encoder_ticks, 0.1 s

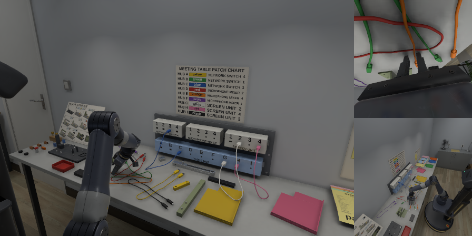R joints -21 39 81 37 62 -102, 482 290 16, -13 52 -85, -97 -25 -1, 21. Torso joints 337. Base. Camera -263 -494 640, 85 44 -29, 46 -89 -1
1807,2487,2965,2466,2752,892,21,337,0,0,2048

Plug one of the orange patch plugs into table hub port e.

1806,2487,2966,2464,2752,892,30,337,0,0,2048
